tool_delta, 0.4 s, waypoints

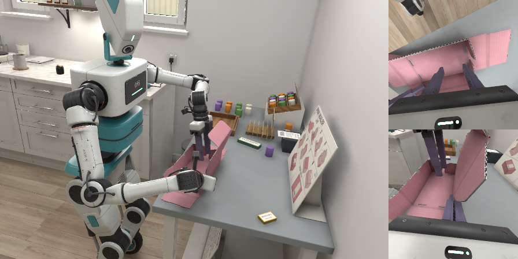R 97 652 952, 31 50 81, 93 2 -37, 2. L 92 635 1106, 18 98 -9, 47 0 88, 60. Base. Camera 1554, 3 42 91, 100 -7 0

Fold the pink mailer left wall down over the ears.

R500502502502500499498 L535551448502507504540 B500500500
